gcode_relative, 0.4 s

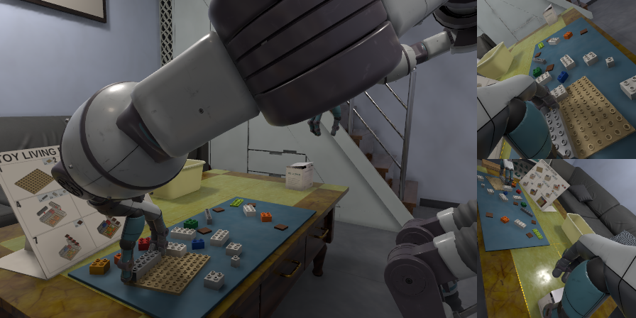R 543 -458 276, 0 0 -100, 70 71 0, 50, tips 22 23 153, 30 93 155, 6 93 154. L 628 454 44, 0 -1 -100, -29 96 -1, 91, tips 22 0 154, 34 -112 155, 9 -112 155. Camera 105 865 369, 55 -82 -16, -83 -56 1

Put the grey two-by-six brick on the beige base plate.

T1 G91 G1 X0.0 Y0.0 Z0.0 A0.0 B0.0 C0.0 S49.6
T2 G91 G1 X-1.6 Y-0.6 Z-3.7 A0.0 B0.0 C0.0 S76.6
